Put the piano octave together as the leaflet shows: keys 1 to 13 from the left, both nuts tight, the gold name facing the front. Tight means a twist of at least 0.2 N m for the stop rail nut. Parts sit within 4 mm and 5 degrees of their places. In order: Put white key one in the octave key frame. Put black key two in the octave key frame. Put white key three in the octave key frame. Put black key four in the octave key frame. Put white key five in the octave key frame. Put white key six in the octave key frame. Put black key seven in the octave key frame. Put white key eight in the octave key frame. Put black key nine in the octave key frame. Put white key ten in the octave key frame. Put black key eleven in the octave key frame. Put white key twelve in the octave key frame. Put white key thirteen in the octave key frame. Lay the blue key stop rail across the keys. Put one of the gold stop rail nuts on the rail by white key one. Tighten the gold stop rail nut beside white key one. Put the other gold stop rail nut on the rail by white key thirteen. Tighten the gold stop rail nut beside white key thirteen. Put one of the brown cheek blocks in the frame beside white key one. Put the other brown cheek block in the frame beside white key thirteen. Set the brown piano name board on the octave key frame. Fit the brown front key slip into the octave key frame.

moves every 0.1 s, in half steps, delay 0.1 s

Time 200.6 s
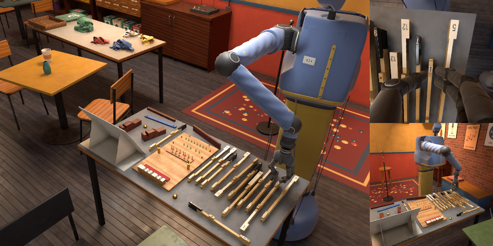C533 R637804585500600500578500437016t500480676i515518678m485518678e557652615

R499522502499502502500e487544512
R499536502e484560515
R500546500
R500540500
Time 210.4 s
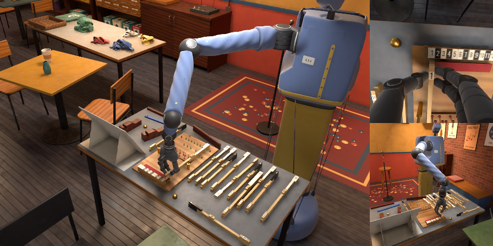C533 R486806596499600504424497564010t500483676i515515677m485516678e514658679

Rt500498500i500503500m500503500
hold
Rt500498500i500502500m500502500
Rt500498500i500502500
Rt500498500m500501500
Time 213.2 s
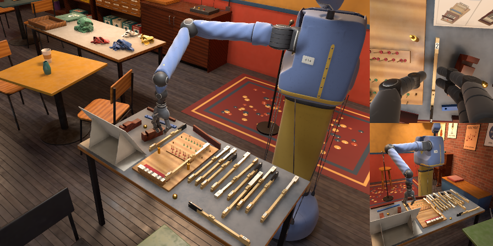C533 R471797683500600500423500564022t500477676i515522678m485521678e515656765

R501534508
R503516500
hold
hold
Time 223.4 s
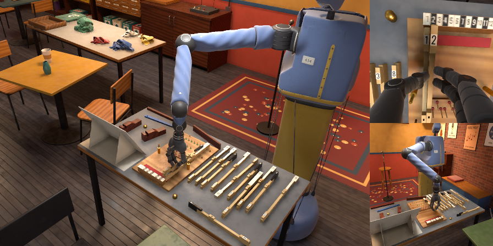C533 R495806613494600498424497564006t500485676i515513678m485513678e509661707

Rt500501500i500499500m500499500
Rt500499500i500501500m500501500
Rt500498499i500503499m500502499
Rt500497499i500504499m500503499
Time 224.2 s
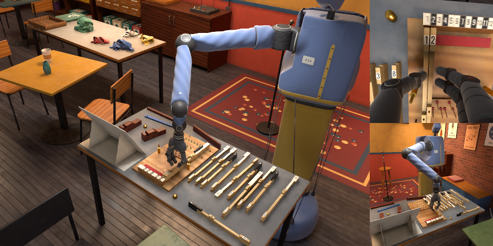C533 R495806613494600498424497565019t500478677i515520678m485520678e509661706

hold
R504484501t500498500i500503500m500503500
R504468501
R508444499t500498500m500502500e498476506
R517426496
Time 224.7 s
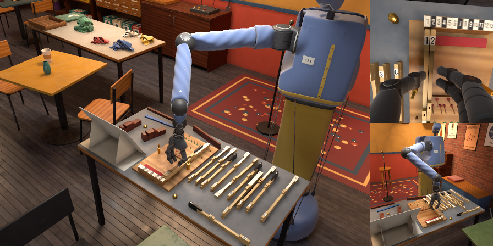C533 R495801614494600498424497565023t500477677i515522678m485522678e509660708

R538436490501498498500
R560458480
R583490474503500497500
R598512469502500494500
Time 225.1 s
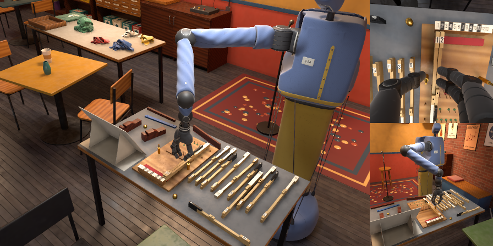C533 R505790610495600498423498564024t500476677i515523678m485523678e508654709

R605524467502500494500e509516444
R604524469501500496500e510514437
R590526475501500496500
R567528484
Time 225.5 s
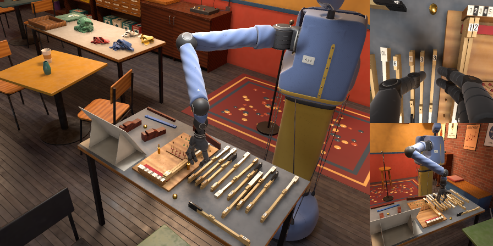C533 R527796603498600500423499564024t500476677i515523678m485523678e510656697

R536526492
R513524498
R504514501
hold
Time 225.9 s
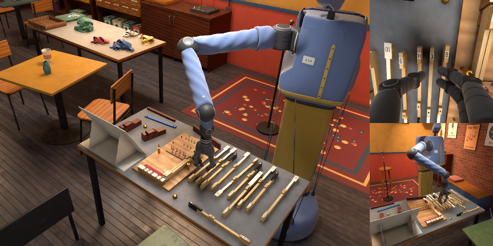C533 R534802601499600500423500564024t500476677i515523678m485523678e511661691

R503496500
hold
hold
hold
hold
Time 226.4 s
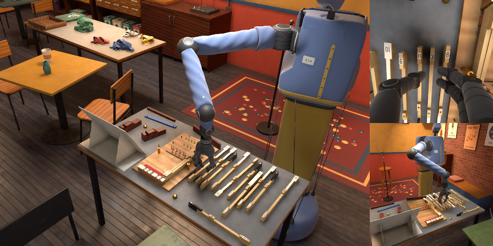C533 R534802601500600500423500564024t500476677i515523678m485523678e511661691

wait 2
R500500503506500505500
R498504506512500513500
R495510509522500527500
R491516513528500535500
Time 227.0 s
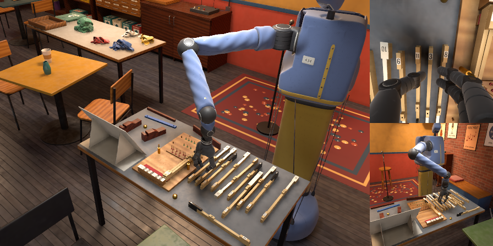C533 R534803601497600503423496564024t500476677i515523678m485523678e512661687

R492522509523500531500
R496526507517500523500
R498524506
R500522503505500504500
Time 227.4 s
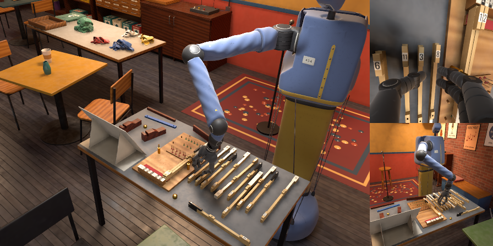C533 R531808604475595520427468561024t500476677i515523678m485523678e519664668

R497512497
R495502488
R487496478
R481496473e509498481
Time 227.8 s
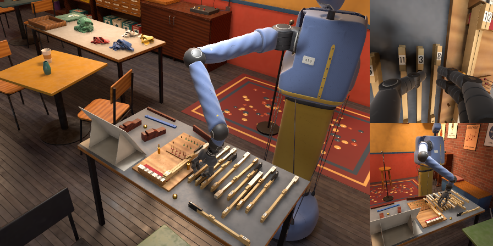C533 R529812603474594522428466560024t500476677i515523678m485523678e521666664

R478496470
R478496470
R477498472
R478498473
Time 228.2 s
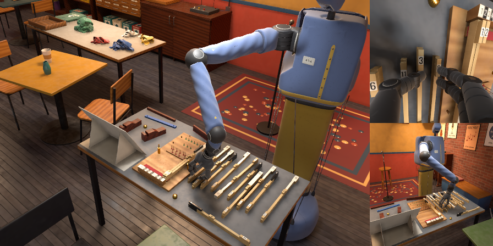C533 R524812596474594522428466560024t500476676i515523678m485523678e523665660

R484496478
R492496485
R497496495
R500494500
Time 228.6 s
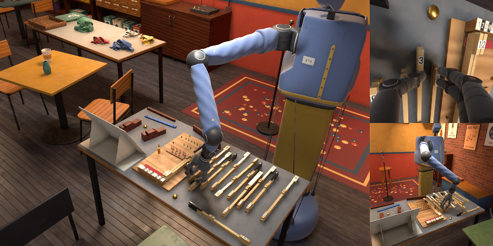C533 R520812592474594522428466560024t500476676i515523678m485523678e524666657

R503482503
R506470502497500500500
R504462495494500495500
R501462487489500485500m500499500
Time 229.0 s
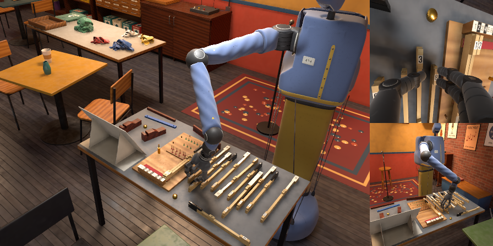C533 R520809592474594521428466560024t500476676i515523678m485523678e523664658

R495474472480500474500t500503499i500498499m500497499
R490488462474500466500t500501500i500501500m500499500
R491494468475500471500t500503499i500498499m500498499
R494494479483500480500t500499501i500500501m500501501
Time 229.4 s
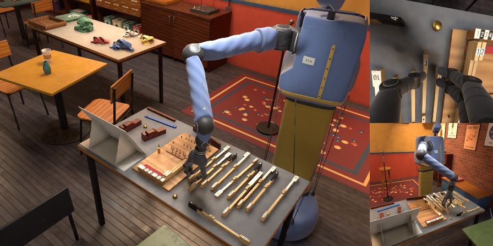C533 R519804585490599508424487563021t500478676i515522677m485521678e518662670

R499494489491500489500
R504496495495500496500
hold
hold
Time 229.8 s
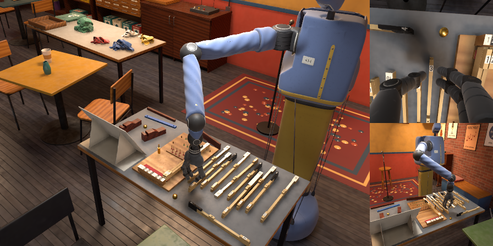C533 R519803582500600501423499564023t500477677i515522678m485522679e516663676

hold
hold
R502498501
R502498501
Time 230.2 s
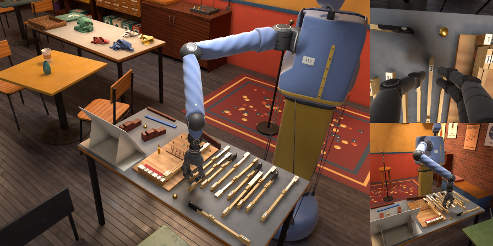C533 R518804582500600500423500564023t500476677i515522678m485522679e516663677

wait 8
R503496500
hold
hold
hold
R504506501
R504520501
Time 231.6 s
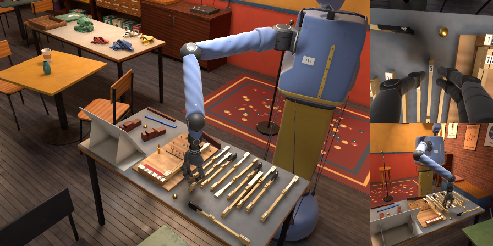C533 R518804582500600500423500564023t500476677i515522678m485522679e516663676

R503534500
R504542498
R504538498
R504526501e507516485
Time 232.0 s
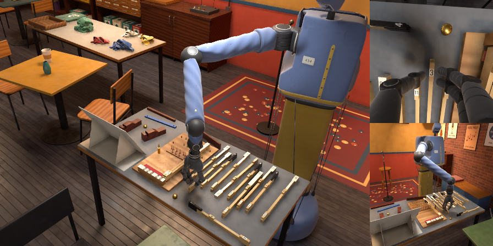C533 R519813582500600501423500564023t500476677i515522678m485522679e517668674

R503510503
hold
hold
hold
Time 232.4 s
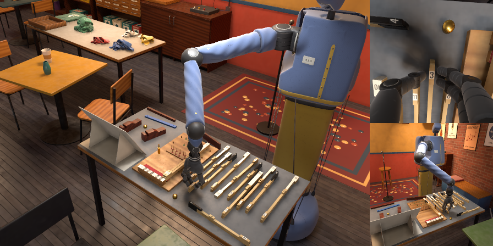C533 R519815582500600500423500564023t500476677i515522678m485522679e517669673

Rt500505500i500495500m500494500
Rt500506500i500494500
Rt500506500i500494500m500493500
Rt500506499i500494499m500493499
Rt500506499i500494499m500493499
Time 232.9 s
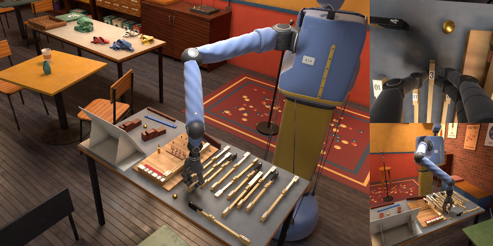C533 R519815582500600500423500564012t500482677i515517678m485517679e517669673

Rt500501500i500499500m500498499
Rt500510496i500494498m500492497
Rt500518491i500487494m500485493
Rt500525488i500482492m500480491
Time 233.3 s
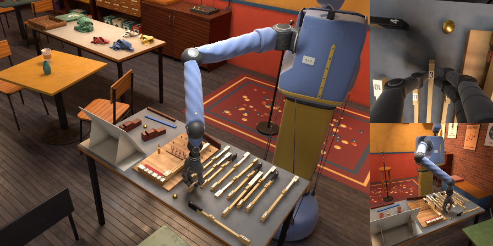C533 R519815582500600500423500564008t500484677i515514678m485515679e517669673

Rt500523488
Rm500480491
Ri500482492
Rt500522489
